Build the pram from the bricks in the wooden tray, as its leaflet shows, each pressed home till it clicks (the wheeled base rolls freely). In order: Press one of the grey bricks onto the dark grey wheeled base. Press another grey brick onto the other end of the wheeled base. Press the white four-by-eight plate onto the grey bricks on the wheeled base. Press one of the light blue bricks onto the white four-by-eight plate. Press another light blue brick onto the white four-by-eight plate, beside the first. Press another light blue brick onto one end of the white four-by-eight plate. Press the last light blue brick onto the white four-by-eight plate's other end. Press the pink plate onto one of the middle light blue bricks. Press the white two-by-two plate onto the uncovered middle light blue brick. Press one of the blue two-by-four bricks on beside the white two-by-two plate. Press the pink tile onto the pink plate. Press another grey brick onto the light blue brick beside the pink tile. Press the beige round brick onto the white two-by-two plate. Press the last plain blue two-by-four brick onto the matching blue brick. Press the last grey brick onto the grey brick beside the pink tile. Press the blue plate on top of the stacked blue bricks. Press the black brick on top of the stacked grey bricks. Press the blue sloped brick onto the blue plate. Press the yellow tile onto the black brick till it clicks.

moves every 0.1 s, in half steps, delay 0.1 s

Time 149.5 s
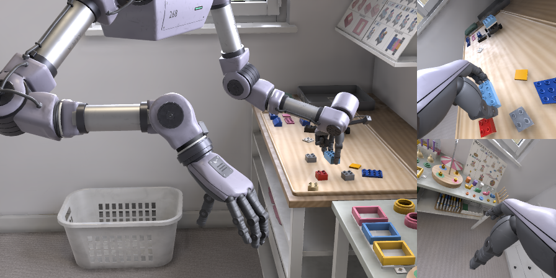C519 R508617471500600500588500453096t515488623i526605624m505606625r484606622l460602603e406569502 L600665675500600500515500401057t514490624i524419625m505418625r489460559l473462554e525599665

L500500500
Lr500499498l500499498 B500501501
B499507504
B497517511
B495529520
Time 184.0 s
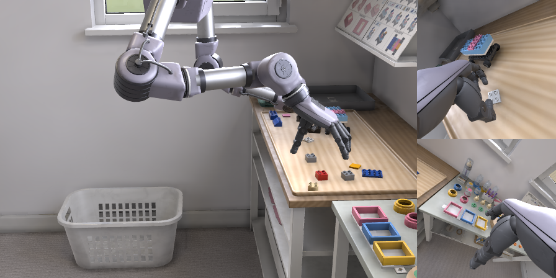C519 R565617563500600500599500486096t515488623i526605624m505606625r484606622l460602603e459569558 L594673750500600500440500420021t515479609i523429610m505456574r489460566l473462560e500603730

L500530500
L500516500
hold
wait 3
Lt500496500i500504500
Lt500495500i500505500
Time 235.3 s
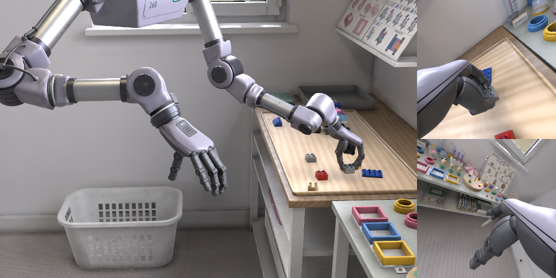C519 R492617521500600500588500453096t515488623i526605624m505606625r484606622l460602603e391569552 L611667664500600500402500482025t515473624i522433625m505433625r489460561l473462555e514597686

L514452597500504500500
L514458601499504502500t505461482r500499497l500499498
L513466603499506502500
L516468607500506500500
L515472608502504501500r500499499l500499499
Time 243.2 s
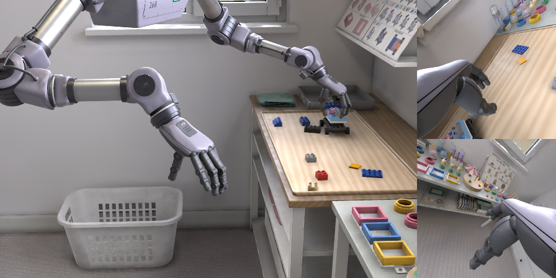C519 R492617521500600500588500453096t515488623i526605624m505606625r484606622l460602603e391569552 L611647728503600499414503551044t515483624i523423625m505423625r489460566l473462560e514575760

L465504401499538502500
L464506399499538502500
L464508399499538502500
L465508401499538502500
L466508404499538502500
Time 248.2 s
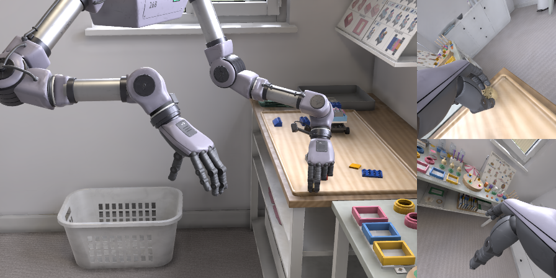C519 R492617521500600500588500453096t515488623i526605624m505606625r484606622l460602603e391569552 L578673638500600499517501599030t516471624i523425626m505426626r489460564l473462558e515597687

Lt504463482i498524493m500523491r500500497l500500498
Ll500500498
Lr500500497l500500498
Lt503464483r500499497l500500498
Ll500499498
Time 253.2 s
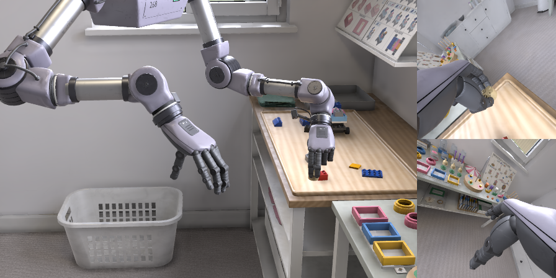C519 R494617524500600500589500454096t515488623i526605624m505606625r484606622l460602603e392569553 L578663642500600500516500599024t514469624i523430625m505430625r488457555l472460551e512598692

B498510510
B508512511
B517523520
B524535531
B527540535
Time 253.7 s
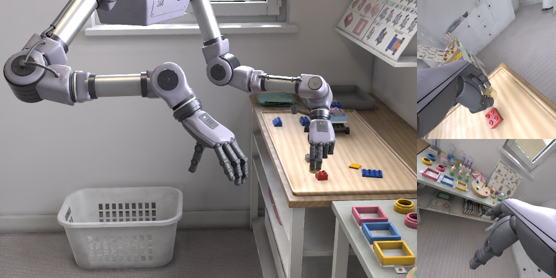C519 R507617534500600500591500459096t515488623i526605624m505606625r484606622l460602603e404569558 L584663656500600500510500599024t514469624i523430625m505430625r488457555l472460551e515598703

Lt505475490 B525537532
B519527524
B510513512
hold
hold
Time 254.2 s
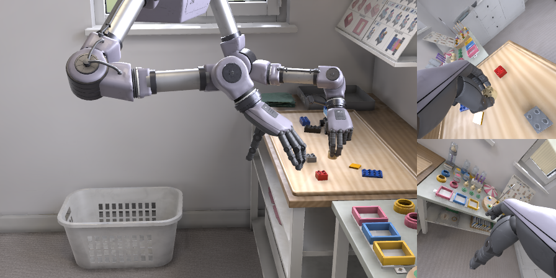C519 R537617551500600500595500469096t515488623i526605624m505606625r484606622l460602603e431569564 L602663681500600500500500600024t516469624i523430625m505431624r488457555l472460551e528598719

hold
hold
hold
L502482510500496500500
L505464525500488500500
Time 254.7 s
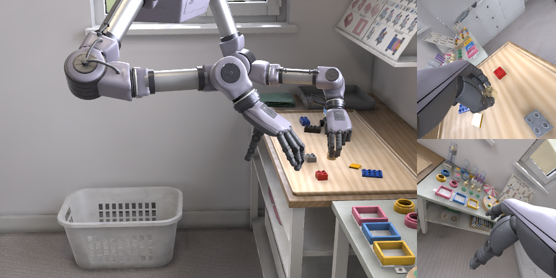C519 R536617550500600500595500469096t515488623i526605624m505606625r484606622l460602603e431569563 L601663680500600500501500600024t516469624i523430625m505431624r488457555l472460551e527598719

L512456551500478500500t502475491i499515496
L517460569500470500500t503471488i499517495m500514495
L520466580500466500500t503467486i498519495m500516494
L518472583499464502500t504464483i498521494m500518493
L518476583499462502500t504467486i499519495m500516494
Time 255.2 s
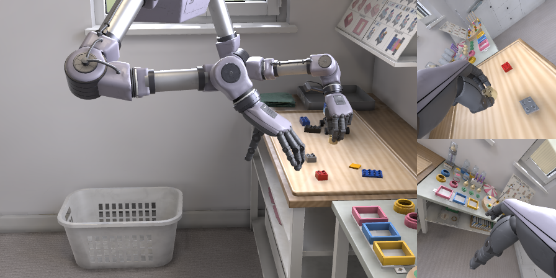C519 R536617550500600500595500469096t515488623i526605624m505606625r484606622l460602603e431569563 L604653694500600500479500598023t515469624i523430625m505431624r488457555l472460551e523600732

L519480581500464500500t504474490i499515495m500513495
L520484580500464500500t504475491i499514496m500513496
L519484581500464500500
L519486581501464498500
L519488581501464498500
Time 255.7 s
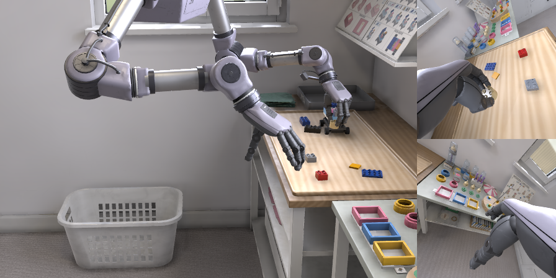C519 R536617550500600500595500469096t515488623i526605624m505606625r484606622l460602603e431569563 L610647717500600500447500585024t515469624i523430625m505431625r488457555l472460551e520597753

L519490581500464500500
L518490583500464500500t504472489i499515496m500513495
L518492583500464500500t503474490i499514496m500512495
L519492581501464498500
L520494580501464498500t504472489i499515496m500513495
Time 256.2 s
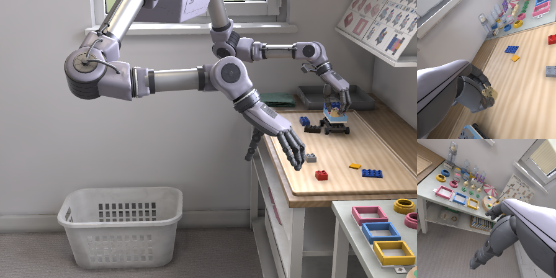C519 R536617550500600500595500469096t515488623i526605624m505606625r484606622l460602603e431569563 L615644739500600500422500562024t515469624i523430625m505431625r488457555l472460551e518590770

L521494582501464498500
L519496581500464500500
L519496581500464500500t504468487i499517495m500515495
L518500583501464498500t503472489i499515496m500513495
L518502583501464498500t504468487i499517495m500515494
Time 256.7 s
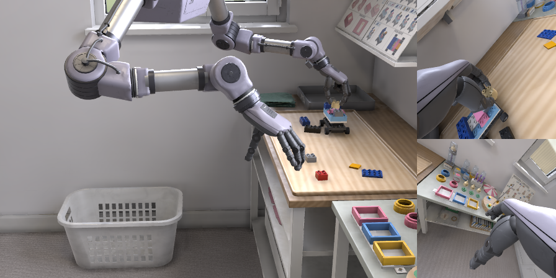C519 R536617550500600500595500469096t515488623i526605624m505606625r484606622l460602603e431569563 L620643761500600499405500533024t515469624i523430625m505431625r488457555l472460551e518582781

L518506579502464501500t504465484i499519494m500517493
L520508575502466501500t505463482i498520493m500518492
L514514556501474498500
L508518538501484498500
L503512515500492500500
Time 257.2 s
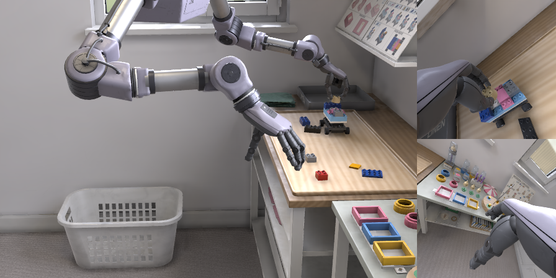C519 R536617550500600500595500469096t515488623i526605624m505606625r484606622l460602603e431569563 L625645781500600499400500502023t515469624i523430625m505431624r488457555l472460551e521579783

Lt504470487i499517495m500514494
Lt503475490i499514496m500512495
hold
Lm500512496
hold
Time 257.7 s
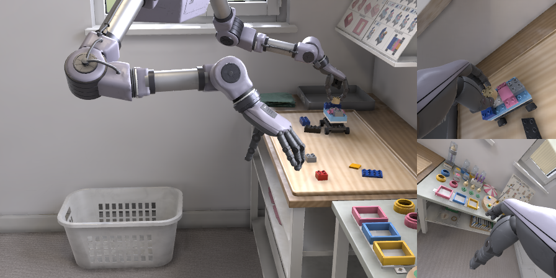C519 R536617550500600500595500469096t515488623i526605624m505606625r484606622l460602603e431569563 L626646783500600499400500499024t515469624i523430625m505431624r488457555l472460551e522580783

hold
L499500497
hold
hold
hold
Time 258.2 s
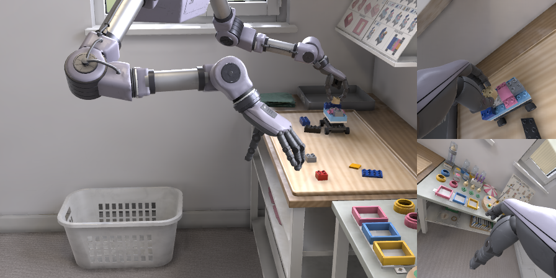C519 R536617550500600500595500469096t515488623i526605624m505606625r484606622l460602603e431569563 L626646783500600499400500499024t515469624i523430625m505431625r488457555l472460551e521580782

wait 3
L494484495501500498500
L483470485
L462476465503500495500
L444494447502500492500t504471488i499516495m500514494
L431518436502500492500t505467486i499519495m500516494
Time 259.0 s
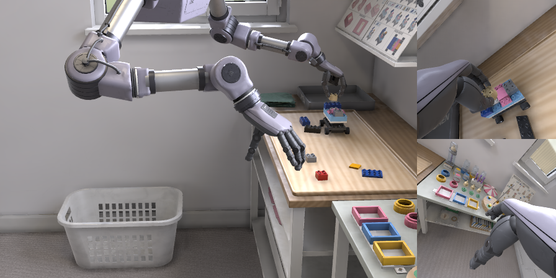C519 R536617551500600500595500469096t515488623i526605624m505606625r484606622l460602603e431569563 L620642778503600501400503499024t515469624i523430625m505431625r488457555l472460551e516578786

L433536437502500492500t505464483i498520493m500518492
L438552442502500492500
L443564449502500492500t505467485i499519494m500516493
L454574459t504474490i499515496m500512495
L467578468502502496500t504475491i499514496m500512496
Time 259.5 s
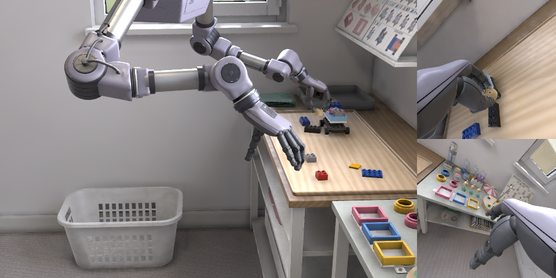C519 R536617550500600500595500469096t515488623i526605624m505606625r484606622l460602603e431569563 L604654763511599503401511498023t515469624i523430625m505431624r488457555l472460551e498587777

L481568479
L489558490
L496544498498500499500
L500530500
L499522502
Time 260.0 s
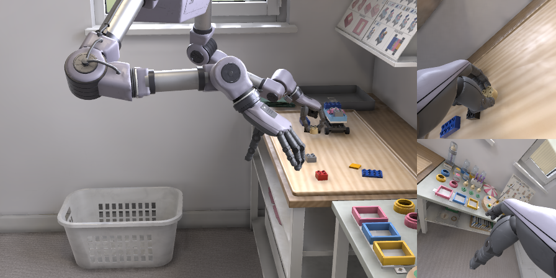C519 R536617550500600500595500469096t515488623i526605624m505606625r484606622l460602603e431569563 L600670759512599503401512499024t516470624i523430625m505432624r488457555l472460551e495594765

L499516502
L500512500
L501508498
L500504500t502474490
hold
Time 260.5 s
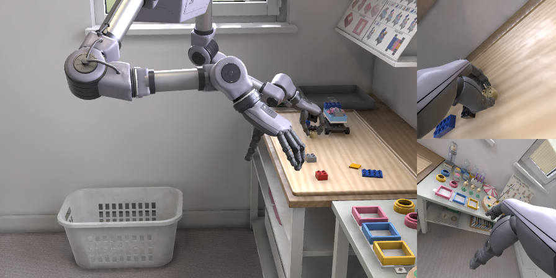C519 R536617550500600500595500469096t515488623i526605624m505606625r484606622l460602603e431569563 L600673759512599503401512499024t516470624i523430625m505432624r488457555l472460551e496595762

hold
Lt501486496i500507498m500506498
Lt501500500i500500501m500501500
Lt501501500i500499500m500499500
hold
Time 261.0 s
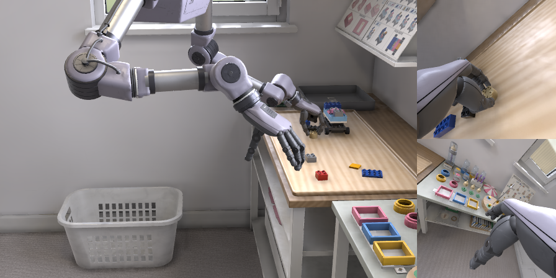C519 R536617550500600500595500469096t515488623i526605624m505606625r484606622l460602603e431569563 L600673759512599503401512499026t515471625i523429625m505431625r488457555l472460551e496595762

Lt500500499i500499500m500499500
Lt500501500i500499500m500499500
Lt500505500i500495500m500495500r500500501
Lt500512500i501492500m500491500r500502505l500501504
Li501492500r500503506l501503505
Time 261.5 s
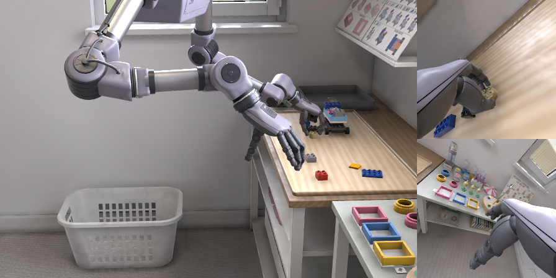C519 R536617550500600500595500469096t515488623i526605624m505606625r484606622l460602603e431569563 L600673759512599503401512499034t516475624i523425625m505427625r488457556l472460551e496595762

Li500496500r500502507l501502506
Lm500500501r500501506l500501505
Li500502500r500500504
L500494500l500500502
L500486500i500502500m500501500r500500501
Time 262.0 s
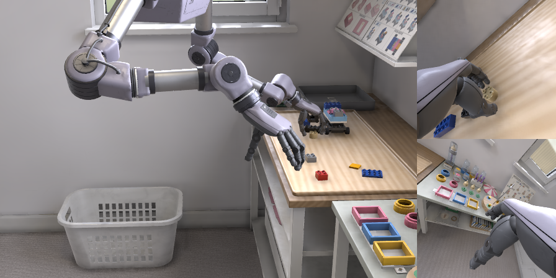C519 R536617550500600500595500469096t515488623i526605624m505606625r484606622l460602603e431569563 L600673759512599503401512499048t516484624i523421625m505421626r489460565l473462559e496595762

L500476500
L500464500
L500460500
L500460500
L500470500
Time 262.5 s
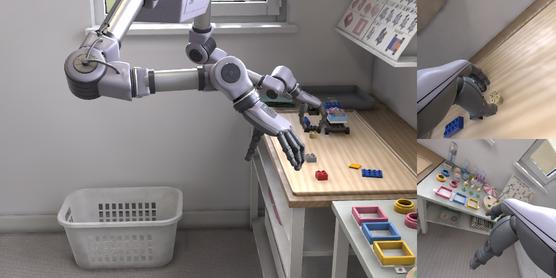C519 R536617550500600500595500469096t515488623i526605624m505606625r484606622l460602603e431569563 L600665759512599503401512499047t516484624i523422625m505422626r489460566l473462559e494593766

L500486500
hold
hold
L500500500
Lt499499500i500502500m500502500
L504504502497496510500t500497500m500502499
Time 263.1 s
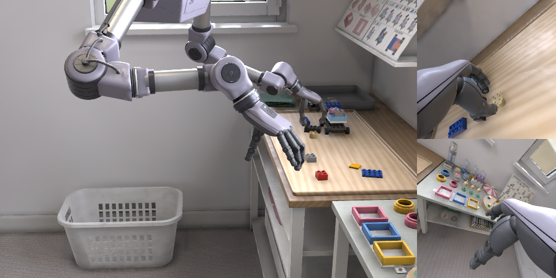C519 R536617550500600500595500469096t515488623i526605624m505606625r484606622l460602603e431569563 L600662759512599503401512499047t516484624i523422625m505422626r489460566l473462559e494592769

L508508502495494518500t500491499i500504500m500505499r500499498l500500499
L511514501495496518500t500499500i500501500m500501500r500499500l500500501
L504518500498496513500m500499500r500500501
L500514500499498506500i500499500l500500501
hold
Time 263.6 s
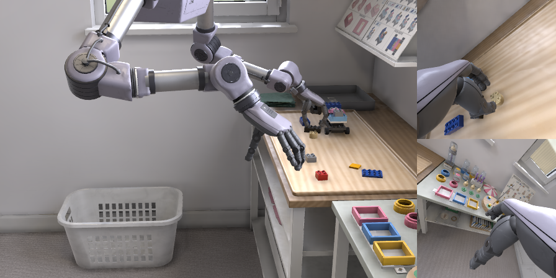C519 R536617550500600500595500469096t515488623i526605624m505606625r484606622l460602603e431569563 L601665759501600501400501496041t515481624i523425625m505425625r489459566l473462560e499593767

hold
hold
hold
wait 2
L501510498t500499500
L501520498t500494500i500503500m500502500r500500499l500500499
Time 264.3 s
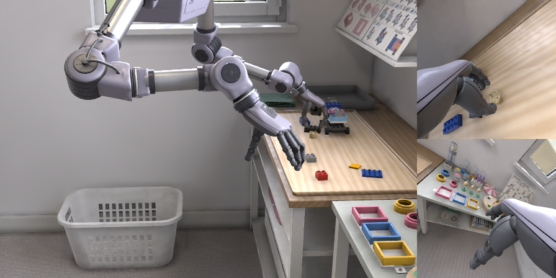C519 R536617550500600500595500469096t515488623i526605624m505606625r484606622l460602603e431569563 L601666759500600500400500495043t515482624i523424625m505424625r489460566l473462560e499593767

L501528498t500499500i500501500m500501500
L502530501t500497500i500502500m500501500
L500526500t500502500i500499500
L498520499r500500501
L500510500
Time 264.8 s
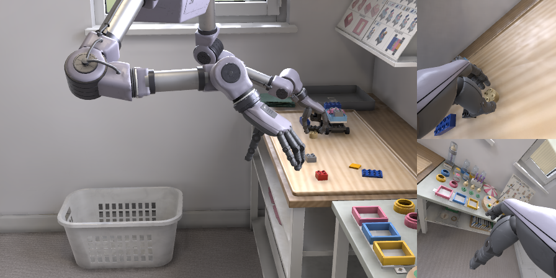C519 R536617550500600500595500469096t515488623i526605624m505606625r484606622l460602603e431569563 L601672759500600500400500495039t515479624i523426625m505425625r489460565l473462559e501595763

hold
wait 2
Lt500499500i500501500m500501500
Lt500496500i500505500m500504500
hold
Lt500496500i500505500m500504500
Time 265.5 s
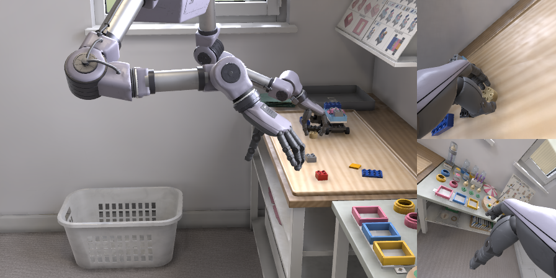C519 R536617550500600500595500469096t515488623i526605624m505606625r484606622l460602603e431569563 L601674759500600500400500495036t515479624i523428625m505427625r489460566l473462559e501595762

Lt500496500i500505500m500504500
Li500505500m500504500
Lt500497500i500505500m500504500
Lt500501500i500499500m500504500
Li500499500m500504500
Lt501493499i500505499m500502500r500500499
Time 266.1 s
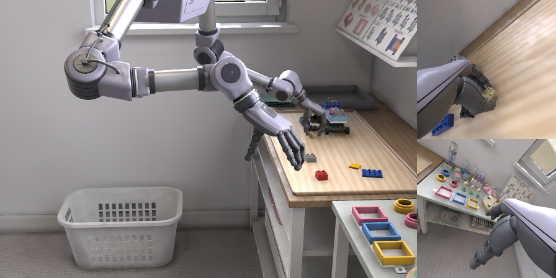C519 R536617550500600500595500469096t515488623i526605624m505606625r484606622l460602603e431569563 L601674759500600500400500495028t515476624i522433626m505433625r489460566l473462559e501595762

Lt502476494i499513497m500508497r500500497l500500498
Lt502474492i499513496m500509496
L500498500t503472491i499514496m500511495r500500497l500500497
L500480500t503471490i499516495m500513494r500500497
L500458500t504472490r500500497l500500498
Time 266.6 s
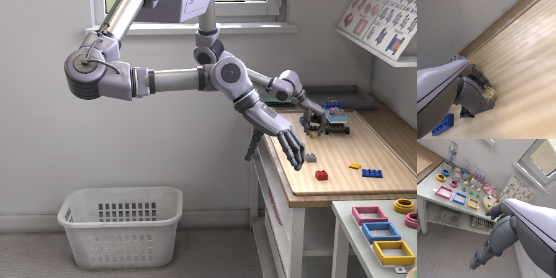C519 R536617550500600500595500469096t515488623i526605624m505606625r484606622l460602603e431569563 L601673759500600500400500495024t514473624i522434625m505435625r489460563l473462557e501595762

L499436502r500500497l500500498
L501422503i499515495r500500497l500500498
L515418514t504470488i499516494m500513494l500499498
L530418529500502500500t505466486i499518493m500515493r500499497l500499498
L545430543t505463484i498521493m500517492l500499498
